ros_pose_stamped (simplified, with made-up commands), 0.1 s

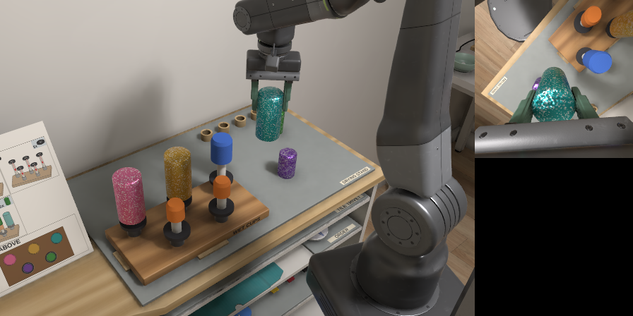R 452 113 264, 0 -1 -100, 34 94 -1, 56. Base. Camera -401 497 839, 74 -27 -62, -32 -95 3
pose: {position: {x: 0.4524, y: 0.1130, z: 0.2643}, orientation: {x: 0.173, y: 0.985, z: -0.004, w: 0.002}}
gripper: {position: 0.0560}
base: {forward: 0.0000, left: 0.0000, turn_left: 0.000}

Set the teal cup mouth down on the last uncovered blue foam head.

pose: {position: {x: 0.4568, y: 0.1639, z: 0.2860}, orientation: {x: 0.172, y: 0.985, z: -0.001, w: 0.001}}
gripper: {position: 0.0540}
base: {forward: 0.0001, left: -0.0001, turn_left: 0.000}
